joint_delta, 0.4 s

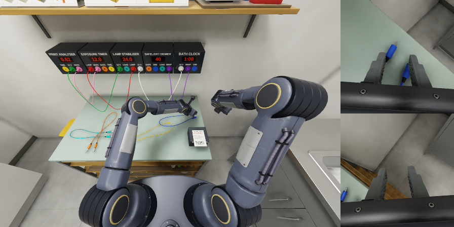R joints -11 33 -19 99 -64 36 91, 560 -348 166, 38 -43 -82, -75 -66 0, 33. L joints -12 79 27 63 -63 20 13, 642 -186 56, 43 -52 -74, -76 -64 1, 37. Torso joints 570. Base. Head 0 50. Camera 52 -1 739, 64 0 -77, 0 -100 0

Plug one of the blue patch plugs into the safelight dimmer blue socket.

R502503502498503500498500 L509515518474507511470500 B500500500
